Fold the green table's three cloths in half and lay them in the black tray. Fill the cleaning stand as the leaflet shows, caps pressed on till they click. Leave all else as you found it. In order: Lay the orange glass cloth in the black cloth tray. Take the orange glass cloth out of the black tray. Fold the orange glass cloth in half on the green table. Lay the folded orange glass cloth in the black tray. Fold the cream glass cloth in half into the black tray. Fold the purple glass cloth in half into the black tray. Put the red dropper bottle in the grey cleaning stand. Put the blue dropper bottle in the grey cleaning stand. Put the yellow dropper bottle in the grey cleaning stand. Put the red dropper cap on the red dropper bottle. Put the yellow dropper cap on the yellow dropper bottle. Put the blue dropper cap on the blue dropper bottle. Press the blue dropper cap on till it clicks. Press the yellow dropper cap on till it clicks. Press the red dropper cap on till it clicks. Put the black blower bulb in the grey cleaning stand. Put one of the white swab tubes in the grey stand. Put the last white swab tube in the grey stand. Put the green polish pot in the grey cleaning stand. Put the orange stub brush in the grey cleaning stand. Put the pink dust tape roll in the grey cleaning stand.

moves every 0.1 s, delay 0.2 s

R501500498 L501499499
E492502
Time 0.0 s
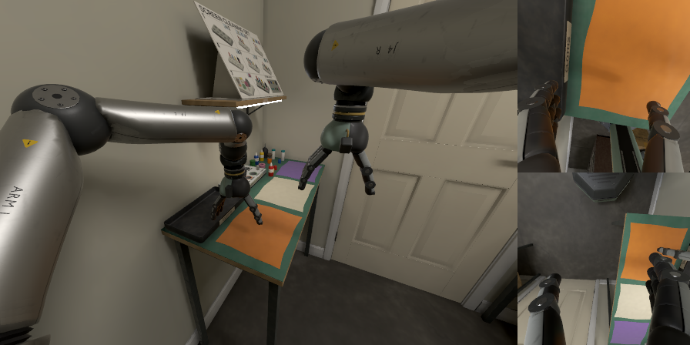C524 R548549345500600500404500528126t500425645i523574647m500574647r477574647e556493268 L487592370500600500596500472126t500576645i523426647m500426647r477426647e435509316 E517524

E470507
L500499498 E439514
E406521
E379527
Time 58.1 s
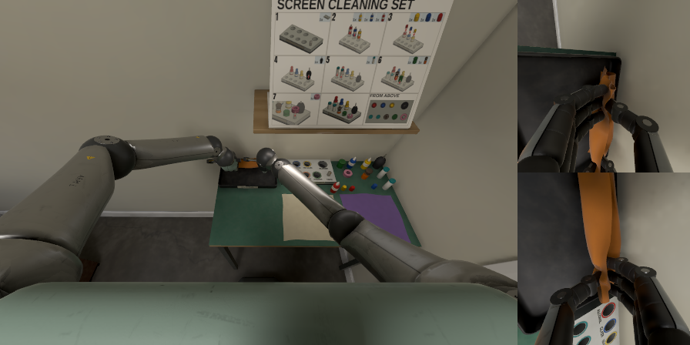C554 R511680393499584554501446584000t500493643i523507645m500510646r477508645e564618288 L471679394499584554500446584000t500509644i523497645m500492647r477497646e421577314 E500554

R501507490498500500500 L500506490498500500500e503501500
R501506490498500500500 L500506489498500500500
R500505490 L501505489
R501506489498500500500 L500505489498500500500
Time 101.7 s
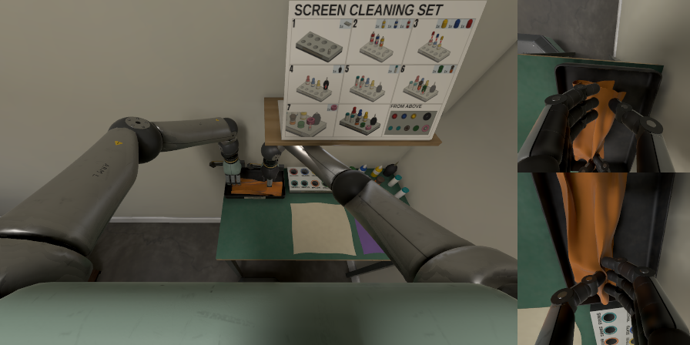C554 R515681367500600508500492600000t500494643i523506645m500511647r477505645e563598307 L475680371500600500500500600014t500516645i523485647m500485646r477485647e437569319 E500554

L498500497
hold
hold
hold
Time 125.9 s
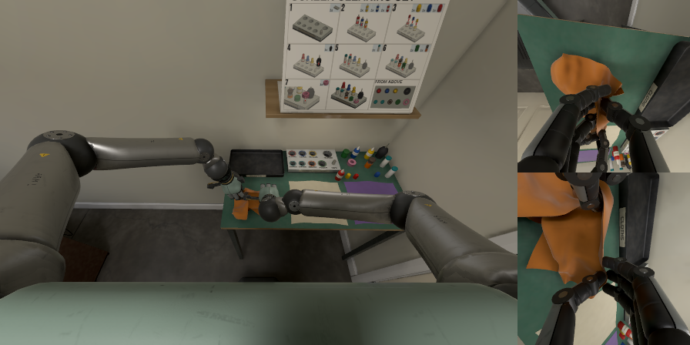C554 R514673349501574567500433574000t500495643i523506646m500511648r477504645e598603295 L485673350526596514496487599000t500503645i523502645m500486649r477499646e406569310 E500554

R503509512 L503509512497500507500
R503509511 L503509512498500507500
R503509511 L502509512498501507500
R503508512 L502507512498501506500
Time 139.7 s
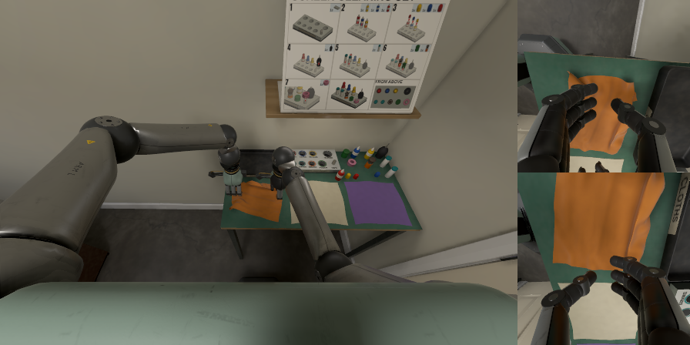C554 R525676352500600500499500600020t500480645i523518647m500518646r477518647e553630265 L478676355500600501501499600020t500520645i523482646m500482646r477482647e427567318 E500554

hold
L501499499
hold
hold
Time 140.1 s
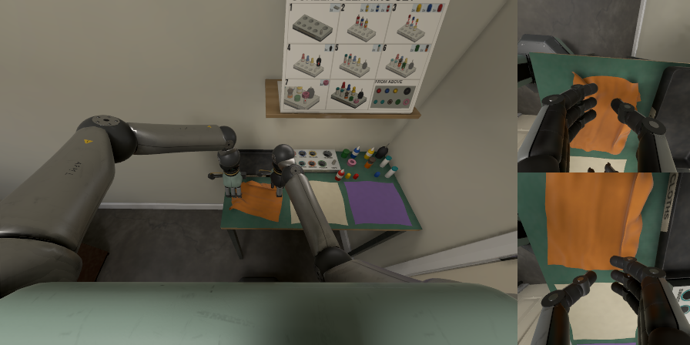C554 R525676354500600500501500600020t500480645i523518647m500518646r477518647e553629267 L478676354500600500501500600020t500520645i523482646m500482646r477482647e426566318 E500554

R500503497500501500500 L505502495500501500500
R500507495500503500500 L509505491500502500500
R500512493500505500500 L512508488500504500500
R501515493500506500500 L513510487500505500500
R501516496500505500500 L511512490500505500500
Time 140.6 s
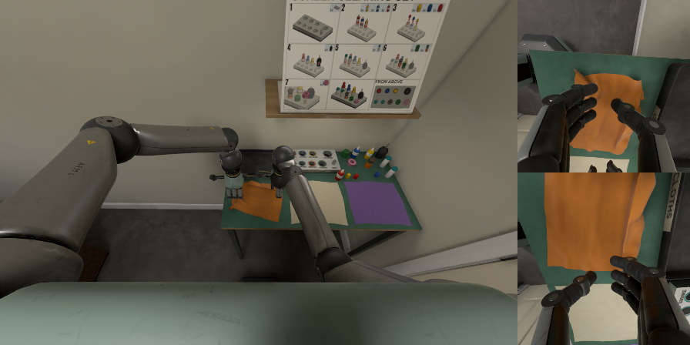C554 R525677353500600500503500600020t500480645i523518647m500518646r477518647e554630266 L480677352500600500503500600020t500520645i523482646m500482646r477482647e427567318 E500554

R501516498500504500500 L507514494500505500500
R500516499 L502517497
R500515499 L500518499
R500512499 L500515499
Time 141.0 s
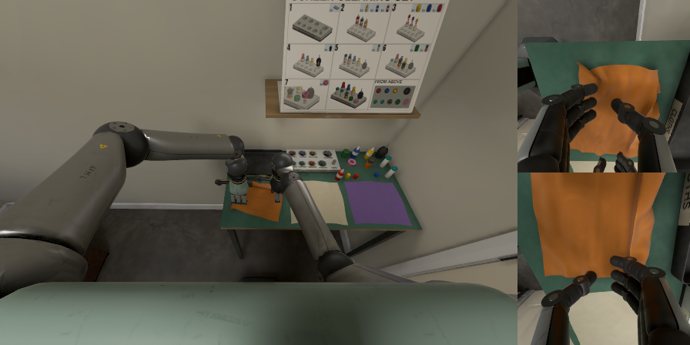C554 R525685351500600500510500599020t500480645i523518647m500518646r477518647e554630265 L485683348500600500510500599020t500520645i523482646m500482646r477482647e431571318 E500554

R500508498 L500510499
R501503498 L501505499
hold
hold
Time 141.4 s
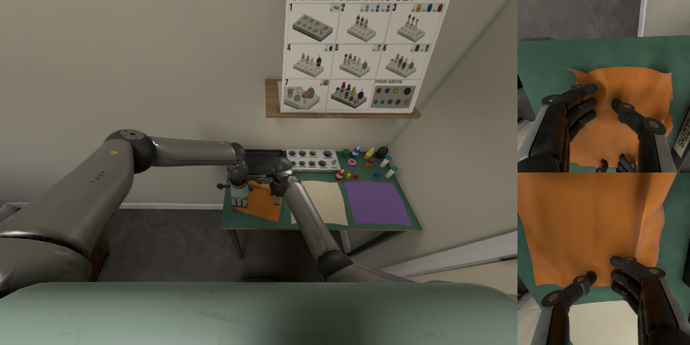C554 R525690351500600500511500599020t500480645i523518647m500518646r477518647e554630265 L485690348500600500511500599020t500520645i523482646m500482646r477482647e433575317 E500554

R501502498500499500500 L500501496500499500500
R501502498500498500500 L500501493500498500500i500499500
R501502496500497500500 L500501490500497500500r500499500
R501502495500496500500 L500501487500496500500t500499500i500499501
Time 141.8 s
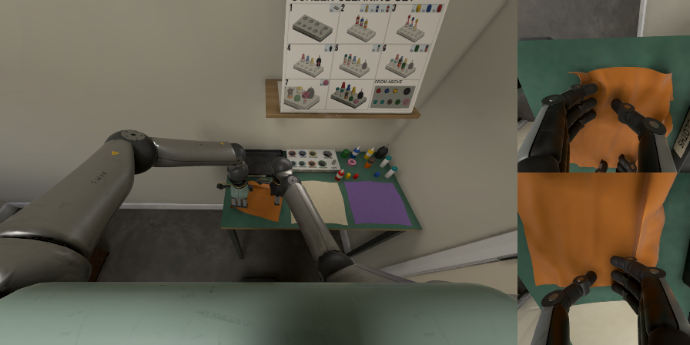C554 R525690352500600501510499599020t500480645i523518647m500518646r477518647e555630265 L485690348500600500510500599020t500520645i523483646m500482646r477483646e433575317 E500554

R501502495499495500500 L500501486499495500500
R501502494499495500500 L501501486499495500500t500498499
R501502494499495500500i500496499 L500501486499496500500t500497499i500499500
R501502494499495499500i500494499 L500501486499496500500
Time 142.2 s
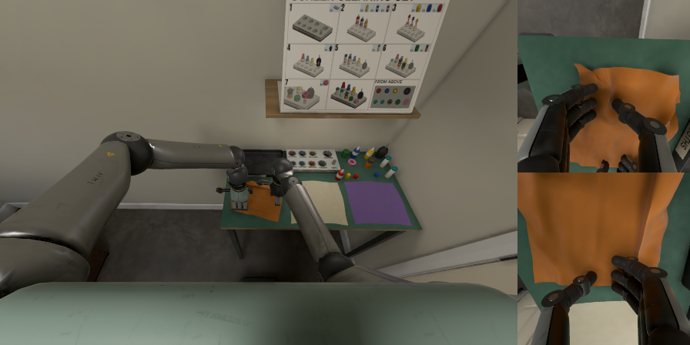C554 R525690351500600501505499600020t500481645i523521647m500518646r477518647e555631264 L485690345500600501504499600021t500521645i523483646m500482646r477482646e431576317 E500554

R500502494499495499500i500493499 L500501487500495500500
R500502494499495500500i500493499 L500501486500495500500t500498500i500497501
R501502494499495500500i500492499 L500501486499496500500r500499501
R501502494499495499500 L500500486499496500500m500498501
